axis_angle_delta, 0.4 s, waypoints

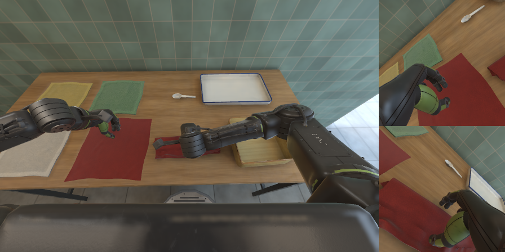R 365 13 39, 2 -1 -100, 100 6 2, 71, tips 15 5 124, 24 90 126, 6 91 125, -10 40 66, -21 39 60. L 363 294 120, -14 -3 -99, -99 0 14, 20, tips 15 -29 124, 24 -64 125, 6 -64 125, -10 -40 66, -21 -39 59. Base. Head 0 57. Camera 92 2 584, 54 0 -84, 0 -100 0

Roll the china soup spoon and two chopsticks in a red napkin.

right position: 0.4 0.0 0.0; gripper: 6.2; thumb: 0.0 0.5 0.0; index: -0.1 -0.4 0.0; middle: 0.0 -0.3 0.0; ring: 0.0 0.0 -0.1; little: 0.1 0.0 -0.1
left position: 0.0 0.0 0.0; gripper: 2.0; thumb: 0.0 0.1 0.1; index: 0.0 -0.1 0.0; middle: 0.0 0.0 0.0; ring: 0.0 0.0 0.0; little: 0.0 0.0 0.0
base: 0.0 0.0 0.0
